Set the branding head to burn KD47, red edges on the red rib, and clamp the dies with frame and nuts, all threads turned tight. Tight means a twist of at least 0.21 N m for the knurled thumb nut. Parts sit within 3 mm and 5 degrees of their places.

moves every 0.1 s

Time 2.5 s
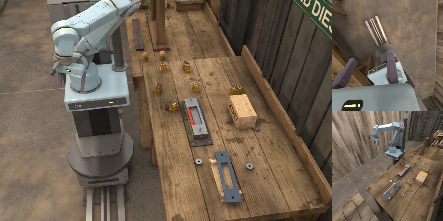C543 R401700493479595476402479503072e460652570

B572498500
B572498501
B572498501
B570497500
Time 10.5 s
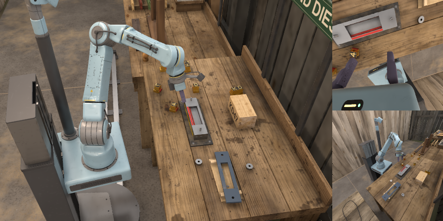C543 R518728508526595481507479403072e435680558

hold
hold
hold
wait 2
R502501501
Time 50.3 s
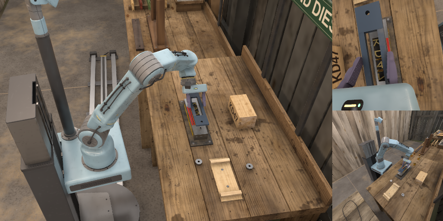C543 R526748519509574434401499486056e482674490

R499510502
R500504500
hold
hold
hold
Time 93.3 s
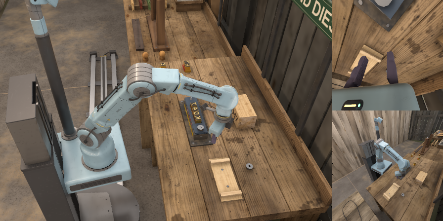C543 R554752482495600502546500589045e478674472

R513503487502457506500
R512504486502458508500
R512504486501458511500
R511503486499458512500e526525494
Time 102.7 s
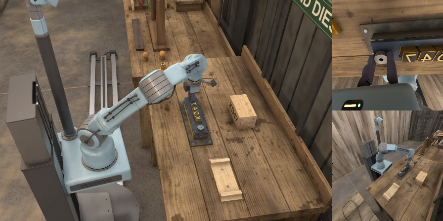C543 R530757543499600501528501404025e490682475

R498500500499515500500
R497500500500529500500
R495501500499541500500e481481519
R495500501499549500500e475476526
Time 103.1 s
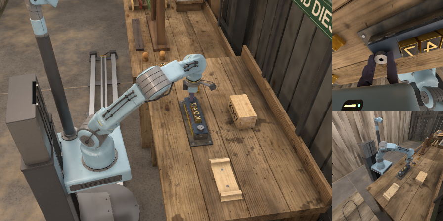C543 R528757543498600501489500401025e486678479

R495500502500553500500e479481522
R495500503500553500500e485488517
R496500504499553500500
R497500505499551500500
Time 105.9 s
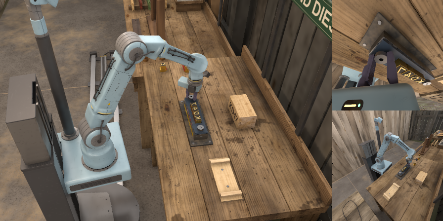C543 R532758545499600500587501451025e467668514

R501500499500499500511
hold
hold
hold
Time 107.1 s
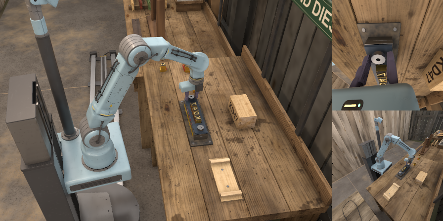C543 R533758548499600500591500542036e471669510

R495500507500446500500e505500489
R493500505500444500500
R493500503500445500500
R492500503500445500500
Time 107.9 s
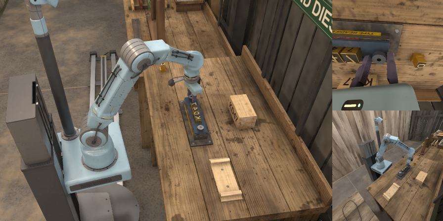C543 R527758550499600501451499587036e473669501

R494500494500445500500
R495500493500447500500
R496500493500447500500
R498500493501447500500
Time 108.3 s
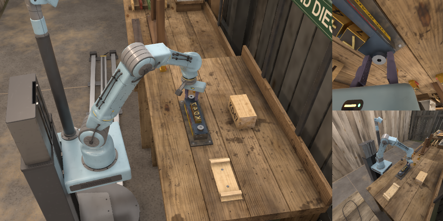C543 R525758547499600500403499525036e474669495

R500500492501447500500
R501500492500448500500e509506482
R503500492500447500500
R505501493500448500500
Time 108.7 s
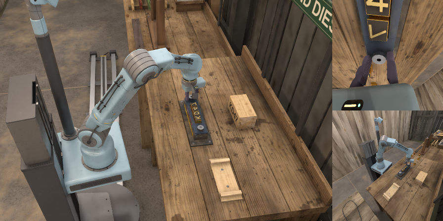C543 R525758544499600501414499449036e478671487

R505500495500448500500
R506500496500447500500
R507500497500447500500
R507500499500449501500e520517482
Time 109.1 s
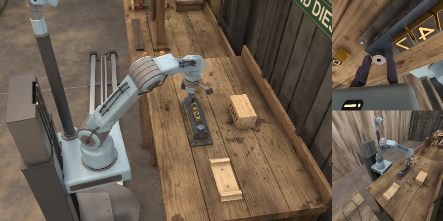C543 R528758542499600500477500403036e482675482

R506500502500456501500e522520482
R505501503501464500464
R502500503500481500500
R501500502500494500500
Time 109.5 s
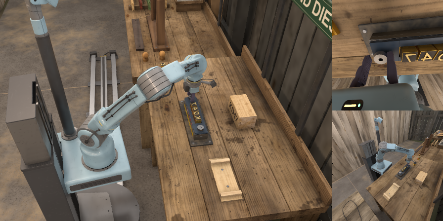C543 R530758543498600500527501404036e489681477

hold
hold
hold
hold
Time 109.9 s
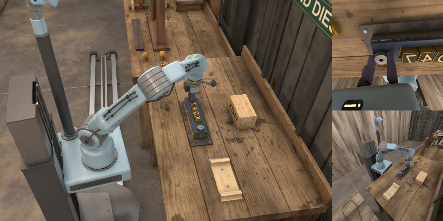C543 R530758543498600500528501404025e489681477

hold
hold
hold
R498500500500515500500
R496500499500531500500
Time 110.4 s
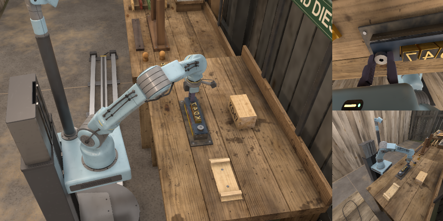C543 R529758543498600500513501401025e488680477

R495500500499542500500e484485515
R494500501499549500500e482483518
R494500502500552500500
R495500503500553500500
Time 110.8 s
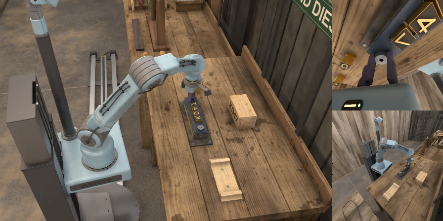C543 R527758543498600501443500418025e482674483

R496500504499553500500
R497500505499553500500
R498500506500553500500
R499500506500553500500
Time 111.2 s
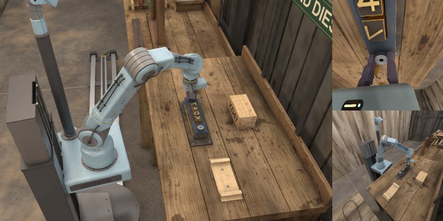C543 R526758545499600501402499482025e477670490

R500500506500553500500
R502500506500555500500
R503500506500555500500
R504500506500554500500e498500512
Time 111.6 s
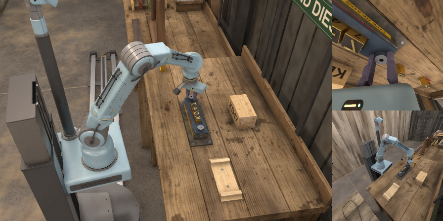C543 R526758548499600501419499559025e474669497

R505500505500555500500
R506500504500555500500
R507500502500555500500
R508500501500556500500
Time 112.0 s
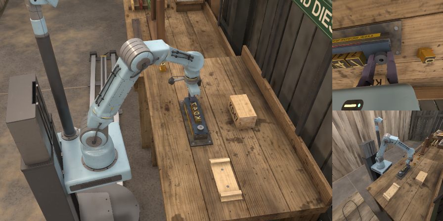C543 R528758549500600500490500599025e473668503

R508500500500554500500
R507500498500554500500
R507500497501555500500
R507500496501555500500
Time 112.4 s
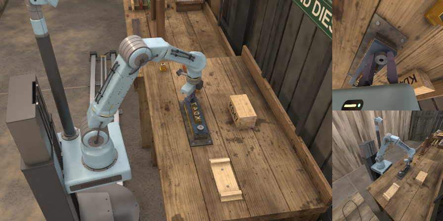C543 R531758549499600500566500575025e471668508

R506500495500555500500
R505500494500555500500e497500505
R503500493500555500500e497499504
R502500493500556500500
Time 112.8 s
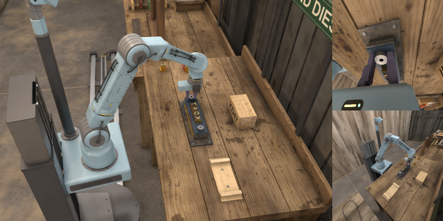C543 R532758546499600500600501502025e470668511

R501500493500549500500
R500500494500542500500
R500500496500528500500
R500500497500513500500
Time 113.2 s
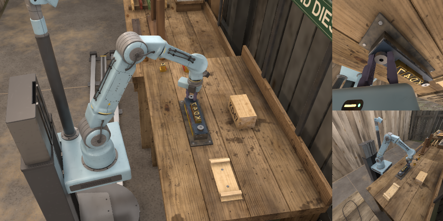C543 R532758545499600500588501452025e468668514

R501500498
hold
R501500499500499500511
hold
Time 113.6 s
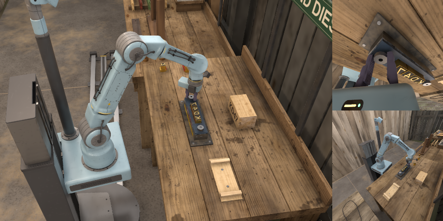C543 R532758544499600500587501451034e468668514

hold
R500500500
hold
R502500500500490500500
R504500502500476500500
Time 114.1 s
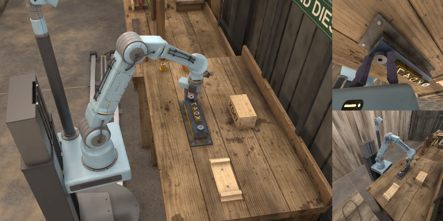C543 R532758545499600500590501456036e468668513

R505500504500462500500
R503500506500452500500
R500500508500446500500
R498500509500444500500
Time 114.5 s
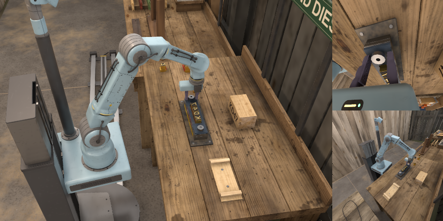C543 R534758547499600500598501521036e471669511

R496500508500444500500e506501490
R495500506500446500500e505501489
R494500505500445500500e503500490
R493500504500445500500e502500490
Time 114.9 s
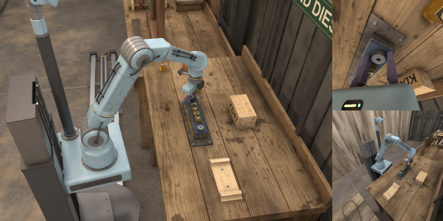C543 R531758550499600500551500586036e473669507

R492500502500444500500e502499489
R491500501500445500500e501499488
R491500500500445500500
R492500497500444500500
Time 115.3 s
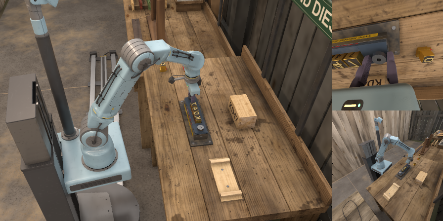C543 R528758550499600500471499596036e474669502

R493500495500444500500
R494500495500444500500
R495500494500445500500
R496501493500447500500e505502483
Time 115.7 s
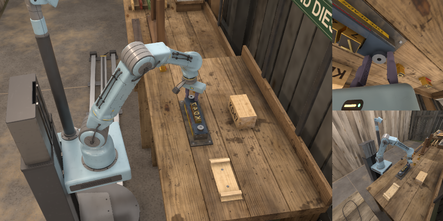C543 R525758548499600500410499543036e474669497

R498500492501447500500
R500500491501448500500
R501500492500447500500
R503500493500448500500
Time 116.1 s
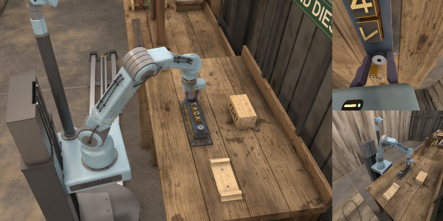C543 R525758545499600501406499466036e477670489

R504500494500448500500
R505500494500448500500e513510483
R506501496500448500500
R508501496500447501500
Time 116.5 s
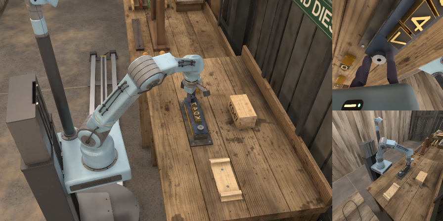C543 R527758542499600500458500409036e482674482

R507500499500450501500e518516484
R506500502500456500500e519518484
R504500504500465500464e515514491
R502500504500480500500
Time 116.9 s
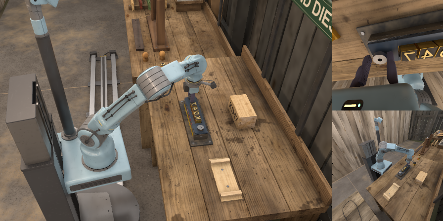C543 R529758543498600500522500402034e489681477

hold
hold
hold
hold
hold
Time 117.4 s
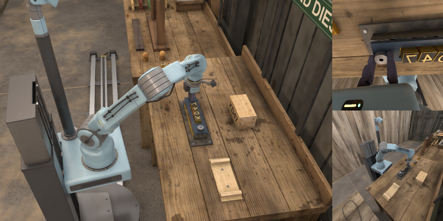C543 R530758543498600500528500404025e489681477

hold
R498500500500515500500
R497500500500531500500
R495500500500543500500e483484515
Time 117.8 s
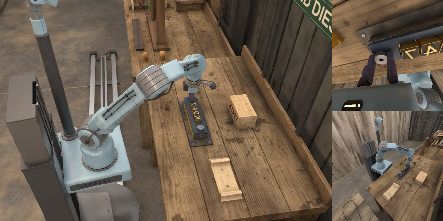C543 R529758543498600500498500400025e488679478

R495500501500549500500e481482518
R495500502500552500500e484486516
R495500503500553500500e487489514
R496500504499553500500e489491514
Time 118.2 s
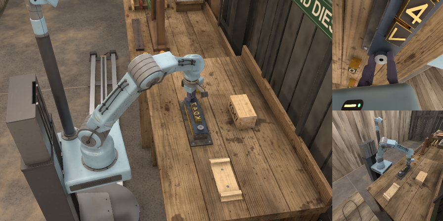C543 R527758544498600501428499430025e481673485

R497500504499552500500
R498500505500553500500
R499500505499552500500
R501500506499554500500
